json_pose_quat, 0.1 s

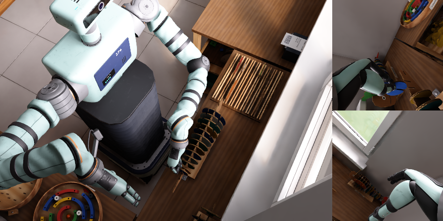R 430 -333 1279, 0 0 -100, 100 0 0, 81, tips 13 -10 103, 18 89 104, 3 90 105. L 467 -142 933, 34 -3 -94, -12 99 -8, 0, tips 13 -31 104, 14 -44 106, 5 -37 59. Base. Camera 649 -350 2091, -28 30 -91, 81 58 -7
{"right": {"position": [0.430, -0.333, 1.279], "rotation": [0.001, 0.707, 0.707, 0.000], "gripper": 0.081, "thumb": [0.013, -0.010, 0.103], "index": [0.018, 0.089, 0.104], "middle": [0.003, 0.090, 0.105]}, "left": {"position": [0.467, -0.142, 0.933], "rotation": [0.171, -0.068, 0.982, -0.029], "gripper": 0.000, "thumb": [0.013, -0.031, 0.104], "index": [0.014, -0.044, 0.106], "middle": [0.005, -0.037, 0.059]}, "base": [0.000, 0.000, 0.000]}

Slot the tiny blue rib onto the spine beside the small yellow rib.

{"right": {"rotation": [0.001, 0.707, 0.707, -0.001]}, "left": {"position": [0.467, -0.143, 0.931], "rotation": [0.166, -0.069, 0.983, -0.033], "thumb": [0.013, -0.035, 0.103], "index": [0.014, -0.043, 0.104]}}
